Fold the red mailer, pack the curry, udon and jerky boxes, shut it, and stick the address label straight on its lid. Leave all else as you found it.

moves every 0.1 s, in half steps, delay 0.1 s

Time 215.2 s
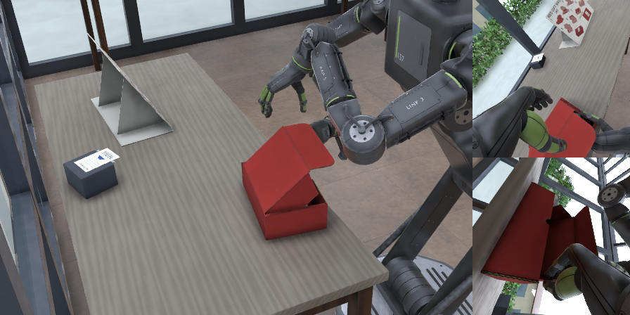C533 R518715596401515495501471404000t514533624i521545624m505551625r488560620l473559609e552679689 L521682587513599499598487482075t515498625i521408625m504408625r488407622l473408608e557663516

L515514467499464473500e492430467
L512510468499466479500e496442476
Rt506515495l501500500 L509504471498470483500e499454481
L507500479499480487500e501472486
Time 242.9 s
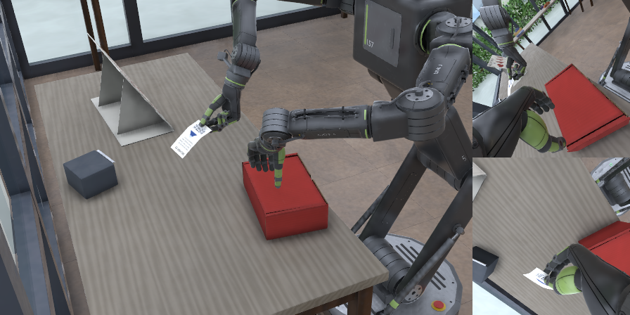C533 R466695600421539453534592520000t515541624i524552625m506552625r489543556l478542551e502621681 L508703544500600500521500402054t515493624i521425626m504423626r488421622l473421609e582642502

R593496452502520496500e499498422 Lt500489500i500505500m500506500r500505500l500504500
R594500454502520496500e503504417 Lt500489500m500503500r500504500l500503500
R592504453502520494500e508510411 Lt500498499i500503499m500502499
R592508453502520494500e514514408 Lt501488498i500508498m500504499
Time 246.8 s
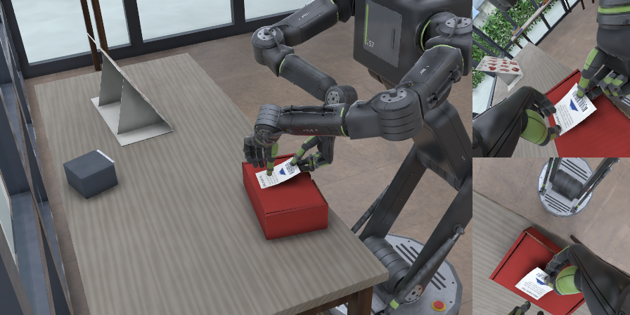C533 R525715574415550482549587510000t515541624i523552624m506552625r489543556l478542551e512654635 L506712565500600499522499402024t515473624i521434625m504434625r488433622l472431610e572645509

hold
L502508512502500501500
L504520523
L504526523
L505526515
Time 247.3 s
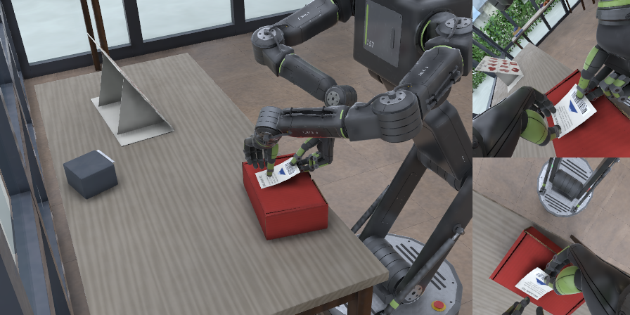C533 R525715574415550482549587510000t515541624i523552624m506552625r489543556l478542551e512654635 L506715568500600500522500402024t515473624i521434625m504434625r488433622l472431610e571647509

L503524508
L505518504500500500500
L503514503
L501510503
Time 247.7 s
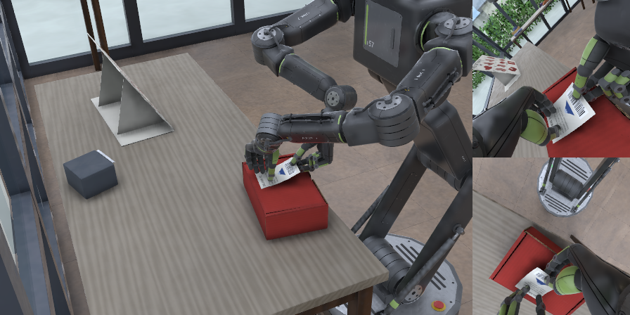C533 R525715574415550482549587510000t515541624i523552624m506552625r489543556l478542551e512654635 L507720569500600500521500402024t515473624i521434625m504434625r488433622l472431610e571650511

L501504503
hold
L501498503
hold
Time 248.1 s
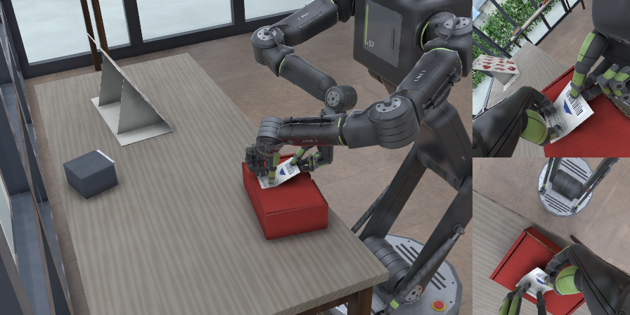C533 R525715574415550482549587510000t515541624i523552624m506552625r489543556l478542551e512654635 L507722569500600500522500402024t515473624i521434625m504434625r488433622l472431610e571651511

hold
Rt500511496i499496499 L501502503
L501508503
L501510503
L501512503
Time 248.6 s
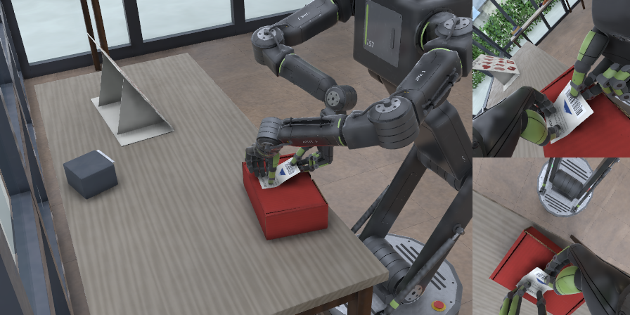C533 R525715574415550482549587510000t515541624i523553625m506552625r489543556l478542551e512654635 L506722569500600500522500402024t515473624i521434625m504434625r488433622l472431610e571651511

hold
R501498503 L504512502t499499500
Li500499500
hold
hold
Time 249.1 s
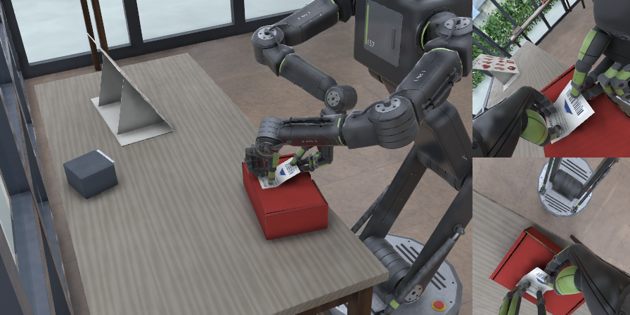C533 R525715574415550482549587510000t515541624i523553625m506552625r489543556l478542551e512654635 L506722569500600500522500402024t516473624i521434625m504434625r488433622l472431610e571651511

Rt500505498i500497499m500497498 Lt498499500i501499500
Rt500499500i500499500m500499500
Rt500498500i500502500m500502500
Rt500496500i500504500m500505500
Rt500491500i501510500m500511500r500499502l500499501
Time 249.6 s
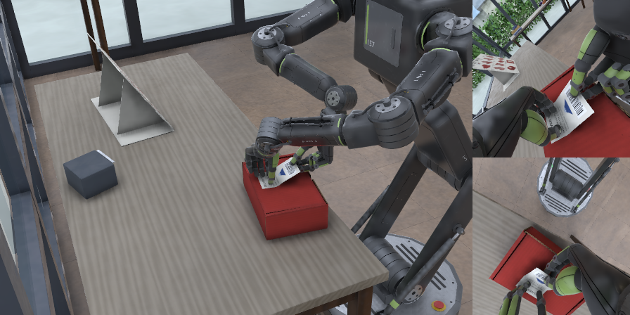C533 R525715574415550482549587510000t515539624i523553625m506553625r489543556l478542551e512654635 L506722569500600500522500402024t516473624i522433625m504434625r488433622l472431610e570651511

Ri500511500m500511500r501497503l501497503 Lt497499500
Ri500509499m500509500r500498506l501498505 Li499500500
Ri499506499m500506499r500499504
Ri500499500
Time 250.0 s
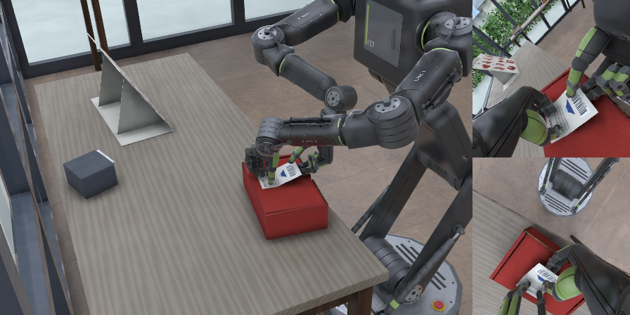C533 R525715574415550482549587510019t515531624i524566625m506565625r490540559l478539554e512654635 L506722569500600500522500402024t516473624i521433625m504434625r488433622l472431610e570651511

Rm500501500r500500502l500500502
R503498503500498500500i500496501m500499500r500500502
R503498503i500497500m500497500r500500502e501510503
R507498503m500496500r500500502l501500502e503516503
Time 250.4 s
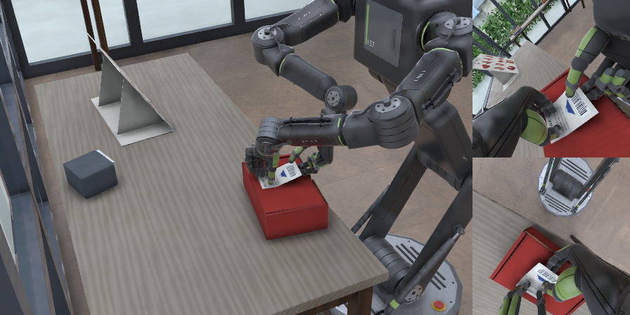C533 R525715574415550481549587511021t515530624i523565625m506568625r490540563l478539557e512654635 L506722569500600500522500402024t515473624i521434625m504434625r488433622l472431610e570651511

R511498505r500500502e506520502
R517498505r500500502e508524501
R523498507l500500501e509524499 Lt497498501
R527494509e512526498 Li501500501
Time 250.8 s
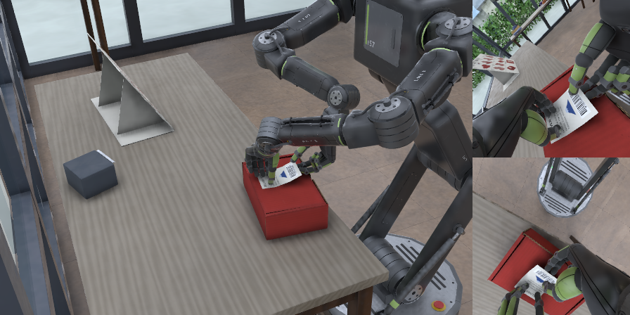C533 R527715575415550481549587511018t515530624i523563625m506564625r490540565l479539559e513658636 L506722569500600500522500402024t515473624i521434625m504434625r488433622l472431610e570651511

R531492508e514530497
R535490521e515538506
R534484540 Lt497499499i500500499
R517480565500500500500e479484526
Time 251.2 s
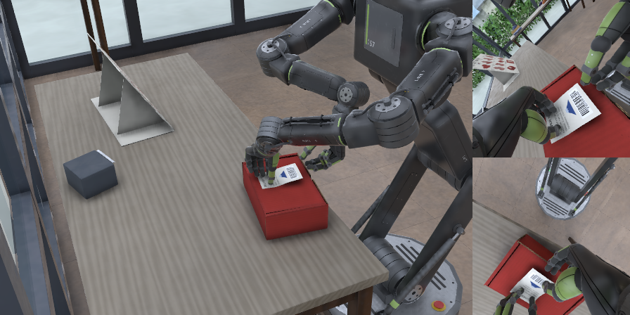C533 R534714577415550481549587511018t515530624i523563625m506564625r490540566l478539560e516665636 L506722569500600500522500402023t515472625i522433626m504434625r488433622l472431610e570651512

R490478589e456456551
R465478602e452462582
R449482604e452450597
R444484596e457440599
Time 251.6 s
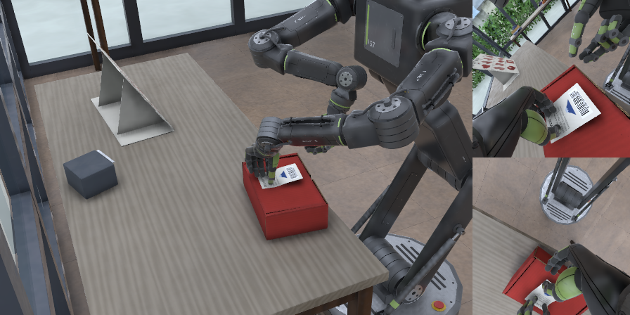C533 R533710594416550480549587511018t515530624i523563625m506564625r490540566l478539560e509660648 L506722569500600500522500402024t515472624i521433625m504434625r488433622l472431610e570651512

R446484584e471450598
R461488560 Lt496499499
R481494527
R495498507
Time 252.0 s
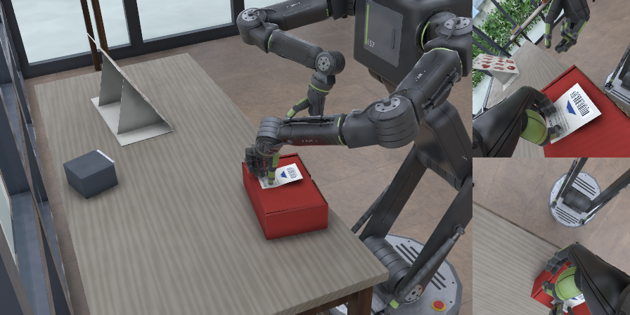C533 R522707612416550480549587511018t515530624i523563625m506564625r490540566l478539560e502650668 L506722570500600499522499402025t515473624i521433625m504434625r488433622l472431610e570651511

Lt499496500
Lt500491499i499503500m500501500
Lt501486497i499506499m500503499
Lt501486496i500506498
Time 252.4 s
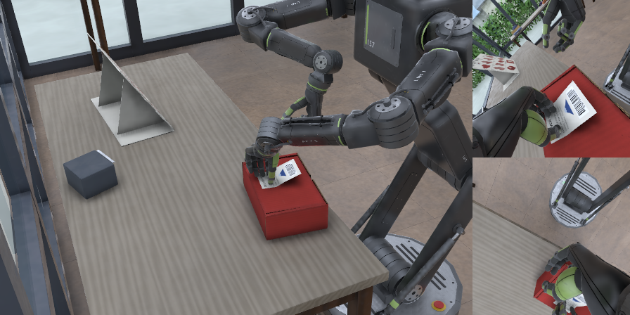C533 R522707612415550481548587511018t515530624i523563625m506564625r490540566l478539560e502649669 L506722569500600500522500402023t515473624i521434625m504434625r488433622l472431610e571651511

R500500500 Lt500492498i500503499
Lt499511503i500495502m500497502
Lm499495502
Li500492502m499495502
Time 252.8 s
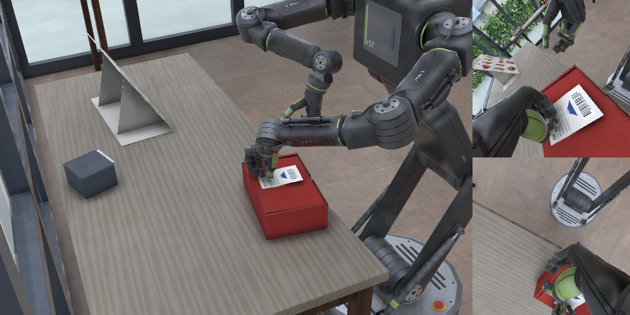C533 R521707612415550481549587511018t515530624i523563625m506564625r490540566l478539560e502650669 L506723570500600501522501402009t516462622i521439624m504437624r488433622l472431610e571652511

Lt499510502m499495502
Lt499511502i501493502m500496502
L502498501500500500500t499511502i501494502
L504494500t499511502
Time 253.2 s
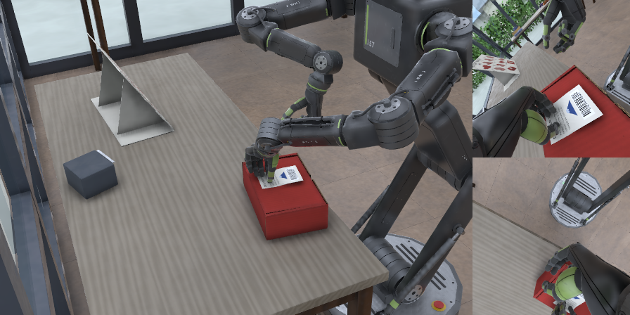C533 R522707612415550481549587511018t515530624i523563625m506564625r490540566l478539560e502650668 L506723570499600501522501402019t515469623i521434625m504434625r488433622l472431610e571652511

L506488500498500499500i500498500
L506476500t500499500i499503499m500501500
R504498502500500500500 L514472502t501495499i499504499m500502499
L535484504i500503499m500502499
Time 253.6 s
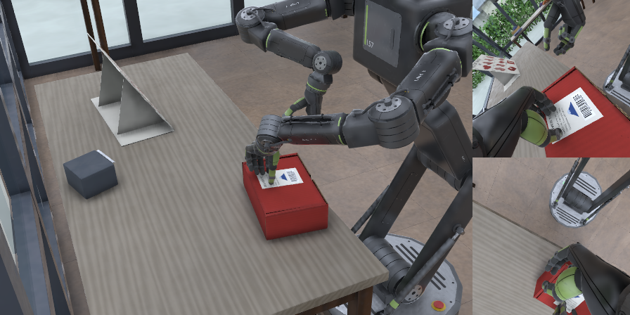C533 R521707612415550481549587511018t515530624i523563625m506564625r490540566l478539560e502650668 L507720569500600500522500402032t514478625i521431626m504431627r488433622l472431610e571650510

R502498501 L545500505499500497500t500497499
L535516505t500498500
L518524503
L507524503
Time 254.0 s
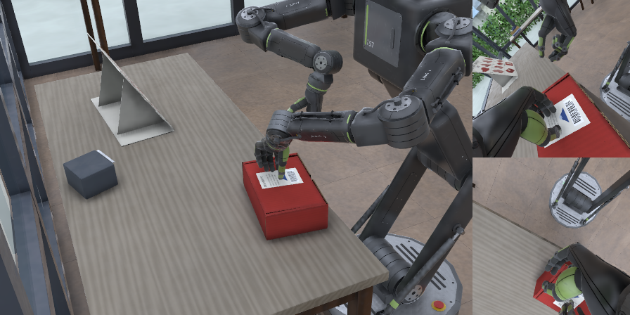C533 R522707612415550481549587511018t515530624i523563625m506564625r490540566l478539560e502650668 L514720570501600499522499402025t515473624i521434625m504433626r488433622l472431610e575649507

L501518503e496506505
L501512503e497502503
L504514502500500500500
hold
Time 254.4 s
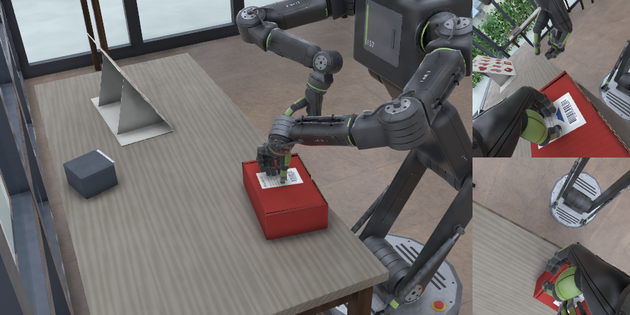C533 R522707612415550481549587511018t515530624i523563625m506564625r490540566l478539560e502650668 L514723570500600499522499402024t516473625i521434625m504434625r488433622l472431610e575650508

Lt499499500
hold
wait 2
L506514500
L514512503t498498500
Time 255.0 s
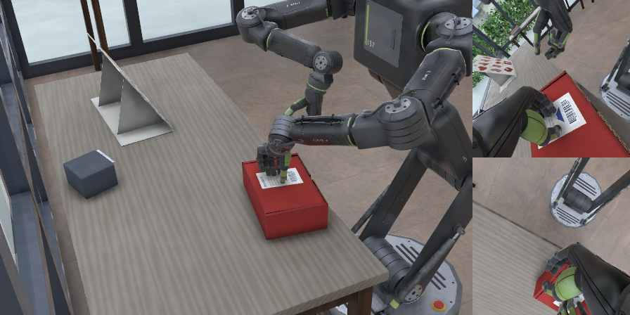C533 R522707612415550481549587511018t515530624i523563625m506564625r490540566l478539560e502650668 L514723570500600499522499402024t516474624i521434625m504434625r488433622l472431610e575650508

L522512505
L532512506m501499501
L537512509t504498500
L542512508t506499500
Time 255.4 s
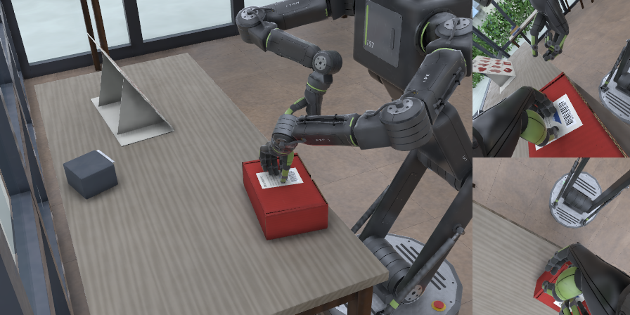C533 R521707612416550481549587511018t515530624i523563625m506564625r490540566l478539560e502650669 L517723571500600499522499402024t509473624i521434625m504434625r488433622l472431610e577650506

L540512508t507499500
L532512506t506500501
L524504503t505501501m500498501
L516488502t505502501e504488495
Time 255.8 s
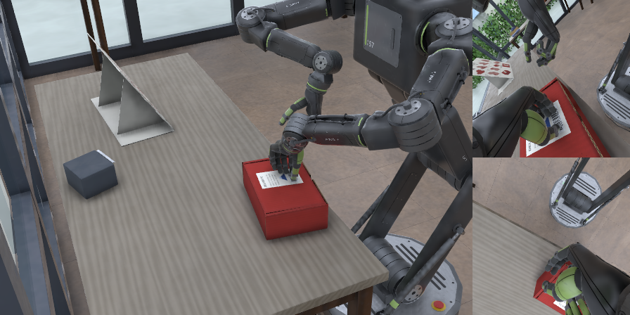C533 R521707612415550481549587511018t515530624i523563625m506564625r490540566l478539560e502650668 L523723573499600500522500402021t514470624i521434625m505435625r488433622l472431610e580650504

L509460495e506474491
L502424479t499502500e518458482
L501412455t497501499m499500499
L502426427t497500499
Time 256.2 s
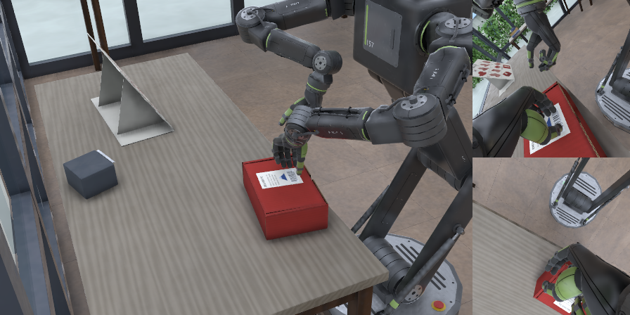C533 R521707612416550481549587511018t515530624i523563625m506564625r490540566l478539560e502650668 L525715571501600500522500402024t518472625i521434625m505433626r488433622l472431610e582644502

L502448406t498500500m500501500
L500464394
L499472400e534488486
L500480420
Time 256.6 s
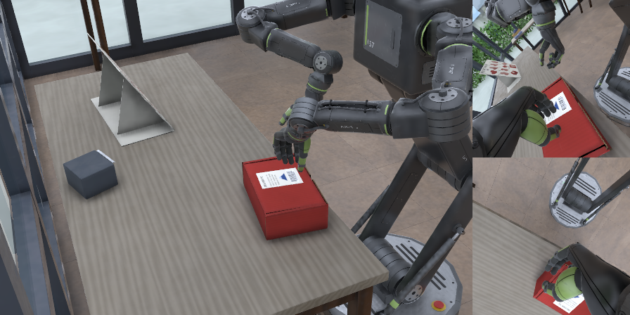C533 R522707612415550481549587511018t515530624i523563625m506564625r490540566l478539560e502650668 L525703552500600500522500402024t515473624i521434625m504434626r488433622l472431610e593640496

L501486449
L500494478
hold
hold
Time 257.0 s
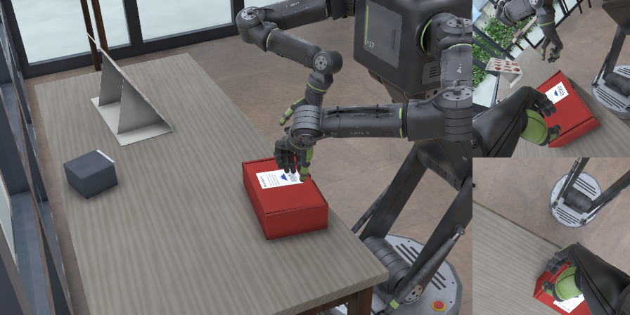C533 R521707612415550481549587511018t515530624i523563625m506564625r490540566l478539560e502650668 L525700539501600500522500402024t515473624i521434625m504434626r488433622l472431610e597639495

hold
hold
R490494513t500496500i500504500m500504500 L508490490t500504500i500496500m500496500r500496500l500497500
R478488528t500484500i500516500m500515500 L515484478t500515500i500484500m500485500r500489500l500485500
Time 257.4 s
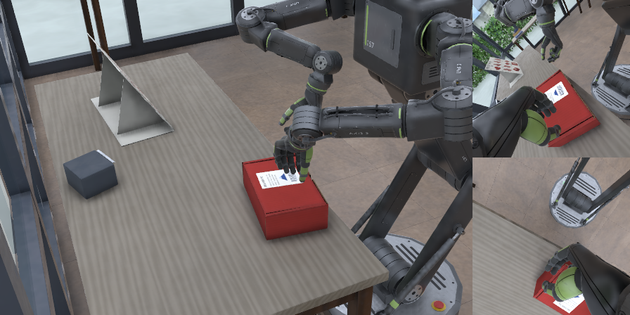C533 R521707612416550481549587511018t515530624i523563625m506564625r490540566l478539560e502650668 L525700539501600500522500402024t515473624i521434625m504434626r488433622l472431610e597639495

R468484541m500515500 L520476467m500485500r500489500
R461482547 L525472459r500489500
R458480550 L527472455t500504500
R459480548e510466577 L524474456
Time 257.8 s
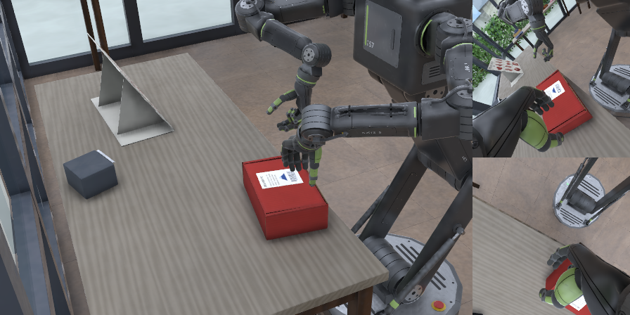C533 R514704620415550481549587511049t515515624i524579625m506579625r490540566l478539560e502646681 L530695531501600500522500402054t515487624i521418625m504418626r488419622l472416610e602638493

R466484540 L521478463
R475490529 L515484474
R489494517501500498500 L509492489498500499500
L503494497
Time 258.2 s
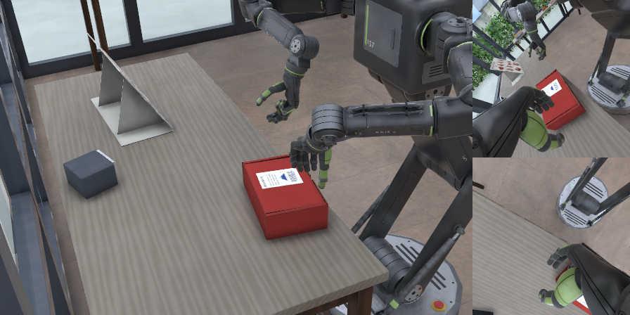C533 R507701628415550481549587511050t515514624i524579625m506580625r490540566l478539560e504640695 L533691523501600500522500402055t515488624i521418625m504418626r488418622l472416610e608636492

hold
hold
hold
hold
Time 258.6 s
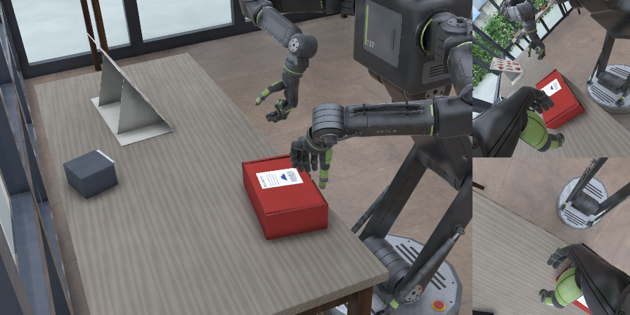C533 R507701628416550481549586511050t515514624i524579625m506580625r490540566l478539560e504640696 L533691523501600500522499402055t515488624i521418625m504418626r488418622l472416610e608636492

hold
hold
hold
hold
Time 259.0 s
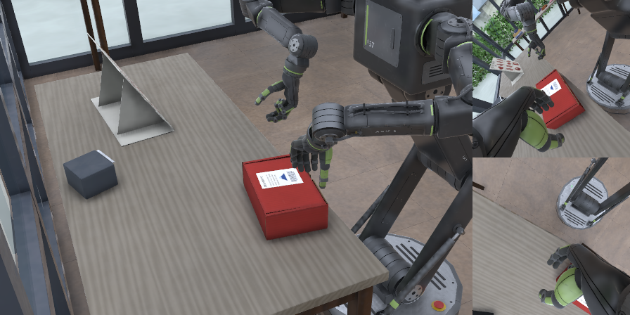C533 R507701628416550481549586511050t515514624i524579625m506580625r490540566l478539560e504640696 L533691523501600500522499402055t515488624i521418625m504418626r488418622l472416610e608636492

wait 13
L501498503
done
